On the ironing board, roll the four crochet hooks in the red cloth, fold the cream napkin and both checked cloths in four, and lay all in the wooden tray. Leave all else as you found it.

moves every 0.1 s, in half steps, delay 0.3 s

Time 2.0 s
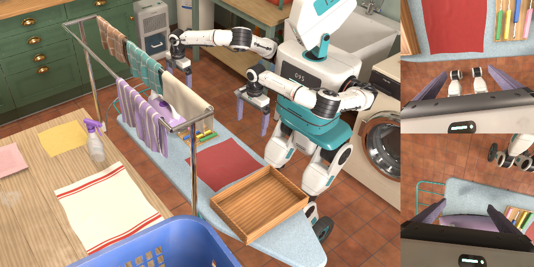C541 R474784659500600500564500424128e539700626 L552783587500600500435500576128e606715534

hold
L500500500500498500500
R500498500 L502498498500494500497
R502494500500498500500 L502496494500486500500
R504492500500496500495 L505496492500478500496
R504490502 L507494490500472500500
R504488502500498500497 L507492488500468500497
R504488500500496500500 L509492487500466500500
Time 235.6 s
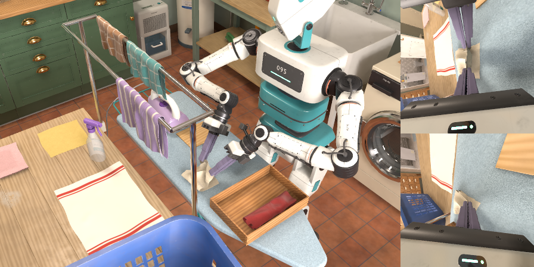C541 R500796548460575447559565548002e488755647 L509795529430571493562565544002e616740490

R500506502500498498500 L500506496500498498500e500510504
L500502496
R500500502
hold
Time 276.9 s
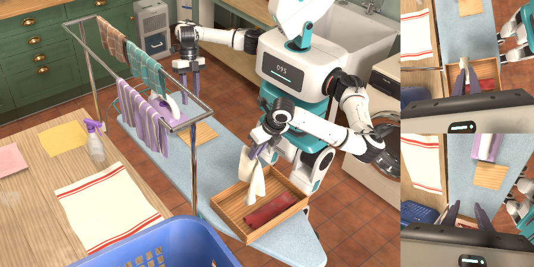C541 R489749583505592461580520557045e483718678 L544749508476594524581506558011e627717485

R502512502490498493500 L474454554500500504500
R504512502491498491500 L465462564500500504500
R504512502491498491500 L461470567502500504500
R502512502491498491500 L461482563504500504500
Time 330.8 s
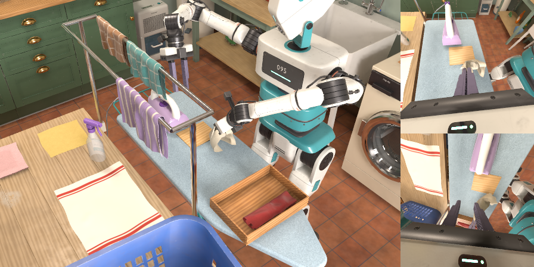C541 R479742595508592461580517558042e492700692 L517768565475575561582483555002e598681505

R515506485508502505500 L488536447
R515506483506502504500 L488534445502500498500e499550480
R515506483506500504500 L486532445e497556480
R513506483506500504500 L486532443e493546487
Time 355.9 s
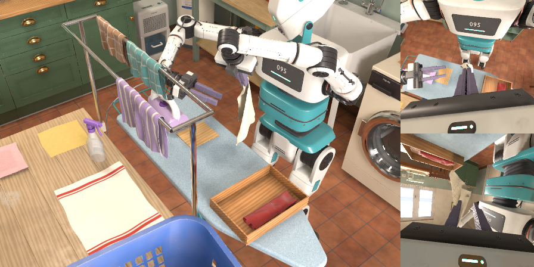C541 R517742579588517456545500589035e483713678 L537705554527585545586499449002e592666525

R502502500502500496500
R504502500506502494500
R508506501513504493500
R512508501517504489497
R516510499519506485500
R520510495521508483500
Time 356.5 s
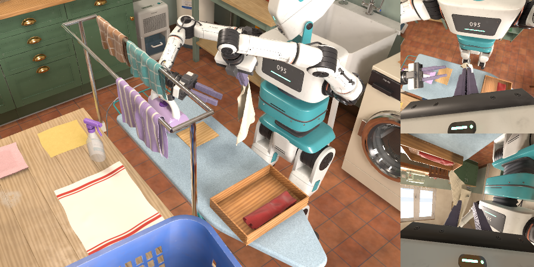C541 R517743579588516456545497589035e483713678 L537705554527585545586499449002e592666525

R525510494523508484500
R527510492525506484500
R529508488523506484500
R531508486523508484500
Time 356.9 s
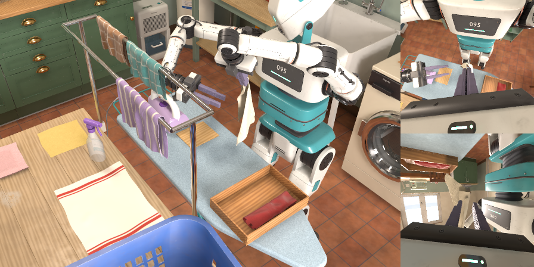C541 R521745579588514454548480585032e484714679 L537705554527585545586499449002e592666525

R531508486523508484500
R533506484523508484496
R535506480519506483500
R538504479515506487494e495496482
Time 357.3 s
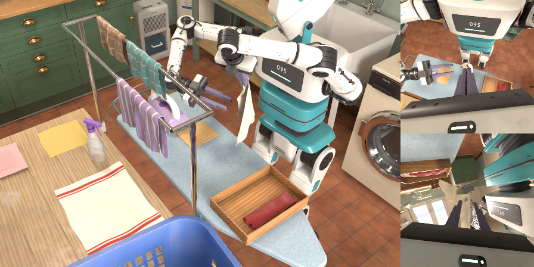C541 R528747577587512451549458577032e483714679 L537705554527585545586499449002e592666525

R538504477511506489500
R536502476509506491500
R525502484506504494500
R515500489502502496500
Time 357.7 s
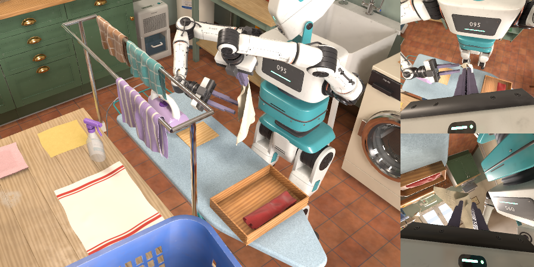C541 R535748572585509449546441567026e483714677 L537705554527585545586499449002e592666525

hold
hold
hold
hold
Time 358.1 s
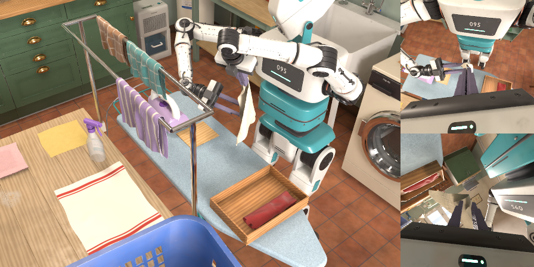C541 R541748568584507446545436562026e482715674 L537705554527585545586499449002e592666525

R500500500
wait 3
R502498500502500500492
R504498500
R506498498500500500500
R506500498
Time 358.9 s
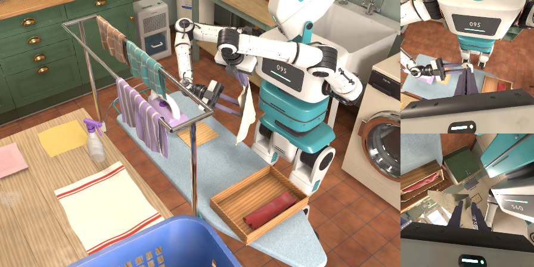C541 R542748568584506446545436562026e482715674 L537705554527585545586499449002e592666525

R506500498500500500492
R504500498500500500492
R502500500500500500494
R500500500500500500496
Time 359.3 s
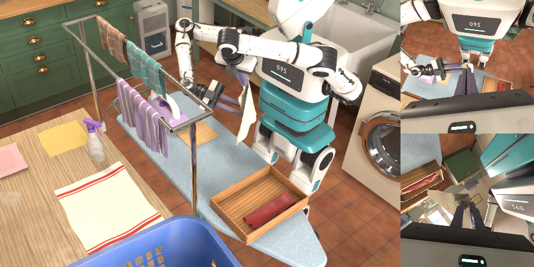C541 R543748568584507446545436562018e482714674 L537705554527585545586499449002e592666525

R500500500500500500497
hold
hold
R500500500500500500497
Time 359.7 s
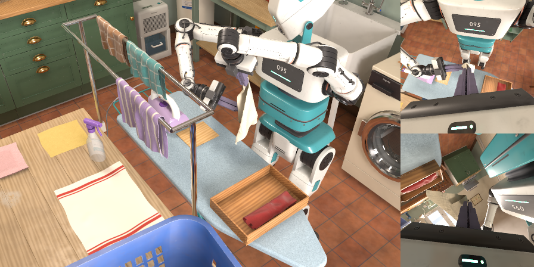C541 R543748568584507446545435562002e482715673 L537705554527585545586499449002e592666525

hold
hold
hold
hold
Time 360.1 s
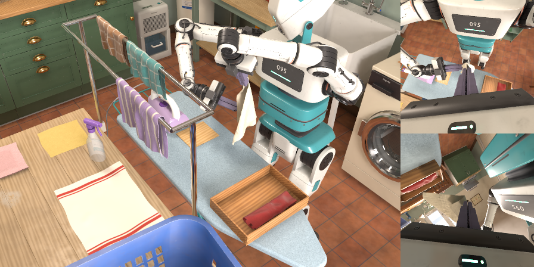C541 R543748568584507446545435562002e482715673 L537705554527585545586499449002e592666525

hold
hold
hold
hold
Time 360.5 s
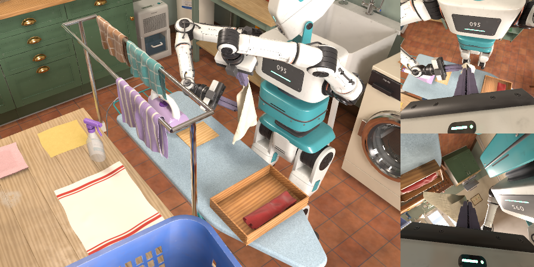C541 R543748568584507446545435562002e482715673 L537705554527585545586499449002e592666525

hold
hold
hold
hold
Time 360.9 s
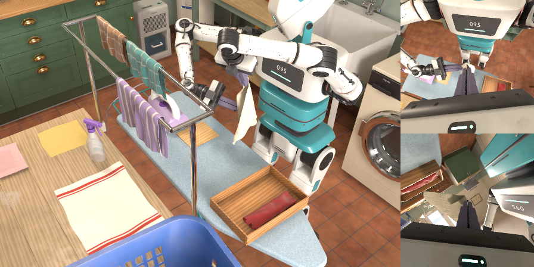C541 R543748568584507446545435562002e482715673 L537705554527585545586499449002e592666525

hold
hold
hold
R496496504498500504500 L498498498500498502500
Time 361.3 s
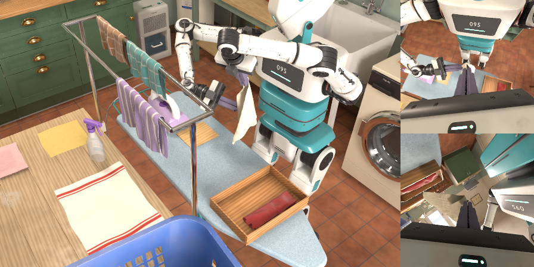C541 R543748568584507446545435562002e482715673 L537705554527585545586499449002e592666525

R491492507497502508500 L498498496500492502500
R485486511497504512500 L496500494500486502500
R477480514495506518500 L495502492498478504500
R471474518492508524500 L495500488496472506500
R467470518492508526500 L495498486496470506500
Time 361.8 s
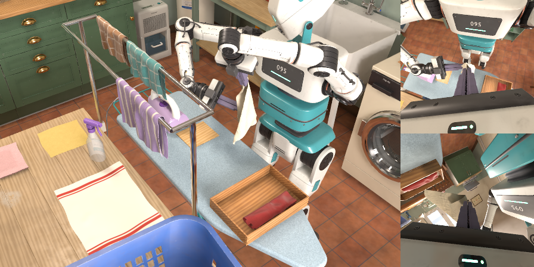C541 R542747569584509446547437562002e482714675 L537705553525585546588500452002e593666525

R467468516492508528500 L493498483496470506500
R467466512492508528500 L491498481496468506500
R467464510494506530500 L493498481496470506500
R467464508498506532500 L495498482493472508500
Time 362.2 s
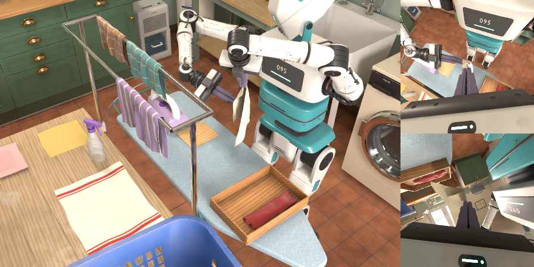C541 R536742572578519440560449562002e486709685 L536705551513587547595502470002e600663521

R466462504502506532500 L495498480493472508500
R466460502502504532500 L496498478494474506500e535496490
R466460500500504532500e512466503 L494498477492474505500e531502484
R466460498500504532500 L494496477491474507500e533502484
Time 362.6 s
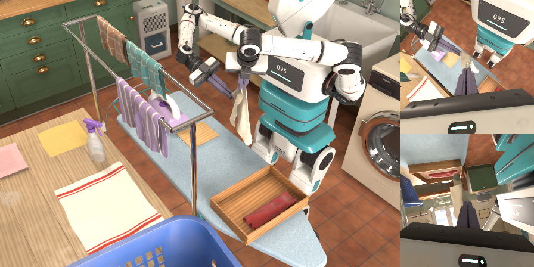C541 R529734575568534435573468560002e491706693 L534705547498589545600506492002e609660519

R466458498502504532500 L497494480493474508500e535496490
R468458496502504532500 L497496480493474508500e535496492
R468458496502504532500 L496498478491474507500e533500490
R468460496504502532500 L495496480491474509500e533502488
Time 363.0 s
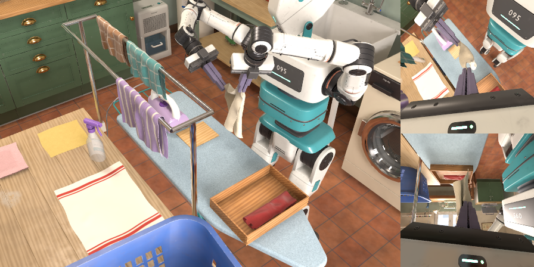C541 R522726575557548434580484558002e493699694 L533704543487591539599510510002e617659517

R468458494504502532500 L497496480491474509500e533502490
R470456494504502532500 L497496480491474511500e532498498
R470456494506502532500 L497496480491476511500e532498498
R470458494506502530500e510462477 L499494480489476509500e526500496
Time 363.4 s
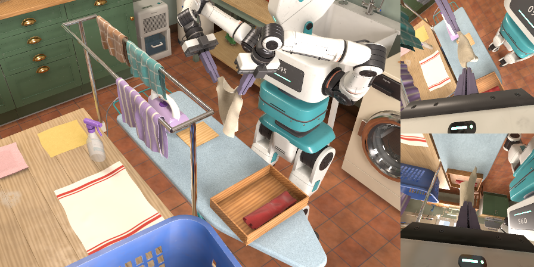C541 R513715574540563433583506555002e496690692 L532703537472592529593519531002e624659514

R474462492504502528500e504474478 L499496482491478507500e521504493
R476468492502502524500 L497496486493480508500e515506493
R484476495501500518500 L499496490496486506500
R490484497501500512500 L500498494496492504500
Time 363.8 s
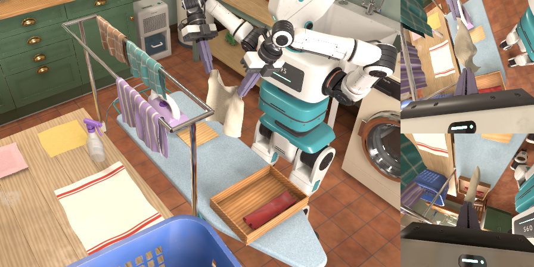C541 R507706573522573436580524555002e498680687 L532702533461591515584529547002e631659514

hold
hold
hold
R500500500
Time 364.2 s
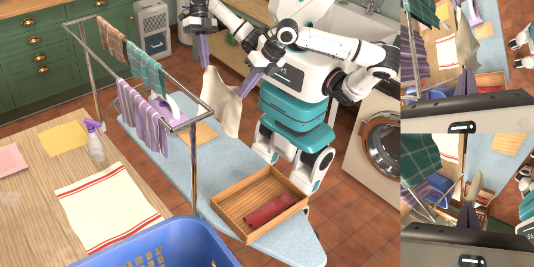C541 R503700572511577437576534555002e500676684 L532701530455589507577534554002e634659513

hold
hold
hold
hold
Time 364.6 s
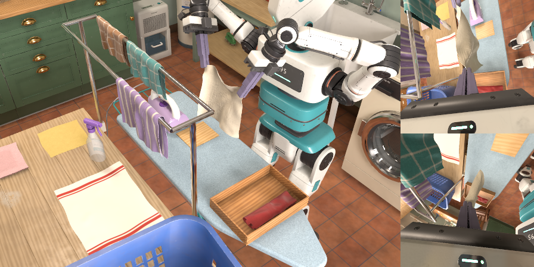C541 R503700571511577437576534555002e500676684 L532702530455589507577535554002e634659513

hold
hold
hold
hold
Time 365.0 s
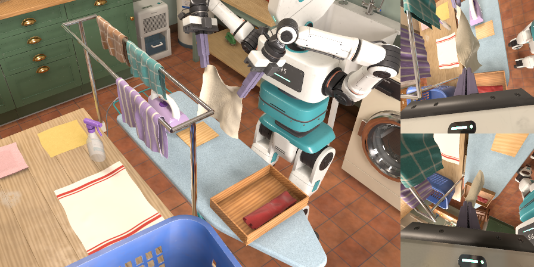C541 R503700571511577437576534555002e500676684 L532702530455589507577534554002e634659513

hold
hold
hold
R500498500
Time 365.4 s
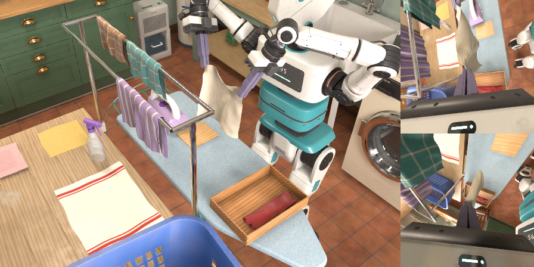C541 R503700571511577437576534555002e500676684 L532702530455589507577534554002e634659513

R500492498498500504500 L500492498498500502500
R498480498495500508500 L500482498496500506500
R498462498495502512500 L498464496493500512500e512502497
R496446496493502518500e502492494 L499450492489498517500e515504493
R495432492488502521500e501494492 L497438488487498519500e516502497
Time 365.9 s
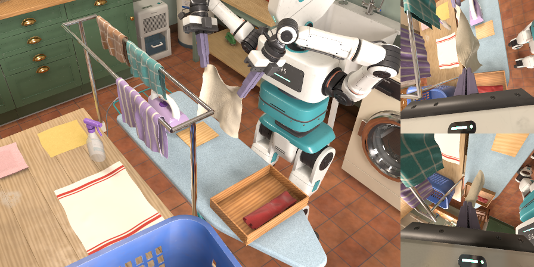C541 R503699571510576436576536555002e500676684 L532701530455589506577535554002e634659513

R491426491486504523500e503490490 L493430487484500521500e514504497
R491422491486504525500e509484491 L491426487484500523500e510504497
R489424489486504527500e509484489 L491426487484500525500e508504495
R487424489486502527500e505486484 L489424487482500525500e508500501
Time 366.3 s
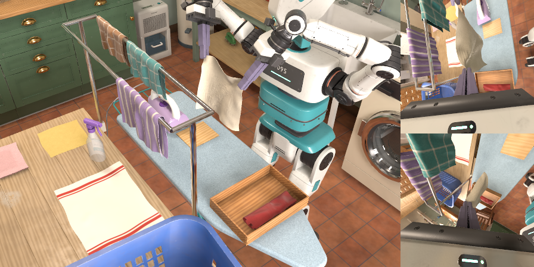C541 R502688570500573432572548551002e501674683 L531691529445583499571548551002e637660513

R485422489486502525500e507484486 L487426487482500523500e504500500
R483422489486504525500e505486482 L485426489482500523500e498500498
R483422489486504525500e505486482 L485424487484498523500
R481420485484504525500 L481418485484500525500
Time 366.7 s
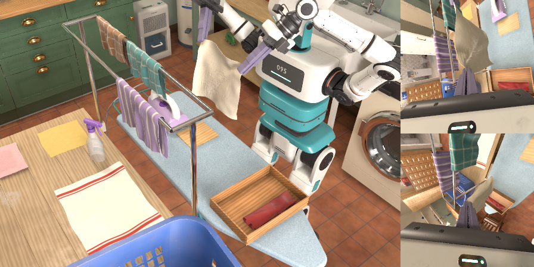C541 R500671568484564425561566544002e502670680 L529674526431572489561566544002e639660512

R477414484484504525500 L477414484482500525500e492496505
R473414482484502525500 L471416482482500525500e480498501
R469418478484502525500 L467420478484500525500
R466430476484504525500 L466430476484500525500
